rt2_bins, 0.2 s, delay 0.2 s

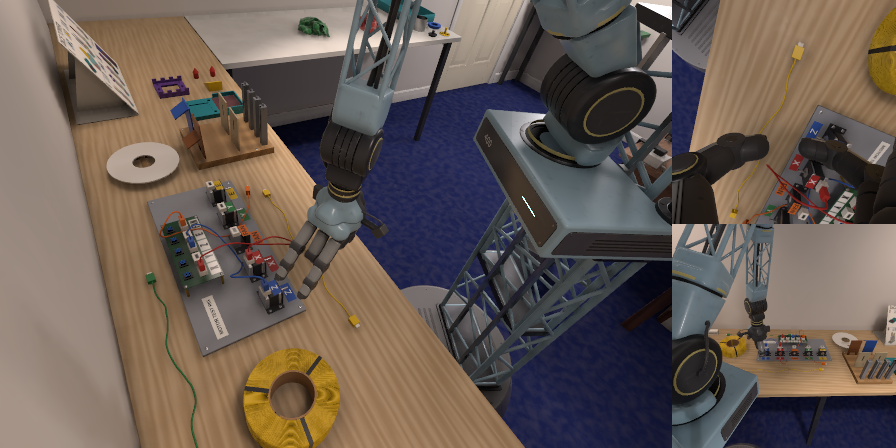R 498 92 149, 0 -1 -100, 69 73 0, 30, tips 0 -28 158, 30 125 157, 0 26 160, -30 124 157. Base. Camera 601 589 762, -14 -68 -72, -99 7 12

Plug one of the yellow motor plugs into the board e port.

0 117 145 118 128 128 105 205 128 128 128 128 128 128 128 128 128 128 128 128 128 128 128
